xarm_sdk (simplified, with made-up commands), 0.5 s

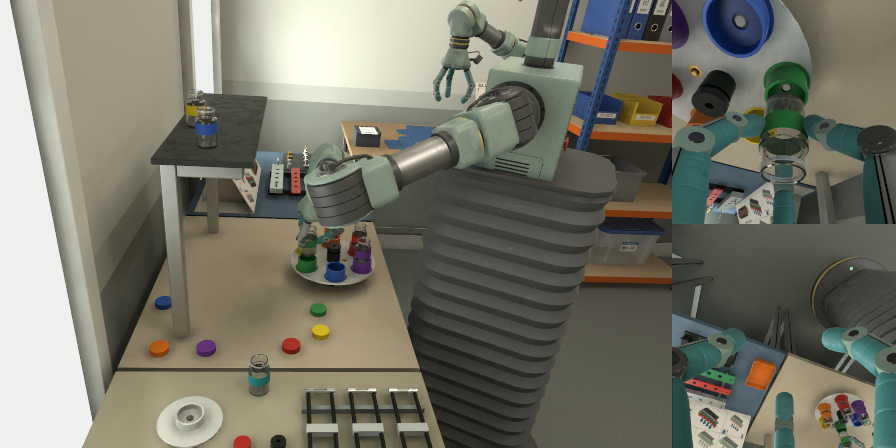R 294 -428 1222, 0 0 -100, -40 92 0, 73, tips 0 -44 146, 39 22 146, -38 22 146. L 444 217 950, 28 -20 -94, 3 98 -20, 35, tips 0 26 146, 22 -13 146, -21 -12 146. Base. Camera -57 1203 1539, 36 -82 -44, -90 -43 7
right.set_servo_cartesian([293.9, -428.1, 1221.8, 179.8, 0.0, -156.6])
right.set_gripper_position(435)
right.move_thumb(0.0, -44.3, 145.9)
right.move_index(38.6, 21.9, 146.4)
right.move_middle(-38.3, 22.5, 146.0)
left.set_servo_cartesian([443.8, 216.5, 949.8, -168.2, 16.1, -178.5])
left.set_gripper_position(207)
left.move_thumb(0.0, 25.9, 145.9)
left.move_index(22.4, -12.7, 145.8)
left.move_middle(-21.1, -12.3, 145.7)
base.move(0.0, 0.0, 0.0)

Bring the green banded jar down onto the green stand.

right.set_servo_cartesian([293.7, -428.2, 1221.8, 179.8, 0.0, -156.7])
right.set_gripper_position(437)
right.move_thumb(0.0, -45.0, 146.0)
right.move_index(39.7, 22.6, 146.4)
right.move_middle(-38.2, 22.1, 146.0)
left.set_servo_cartesian([445.7, 215.3, 931.2, -169.9, 15.3, -179.0])
left.set_gripper_position(118)
left.move_thumb(0.0, 15.6, 141.8)
left.move_index(9.2, -5.5, 139.8)
left.move_middle(-8.9, -5.2, 140.6)
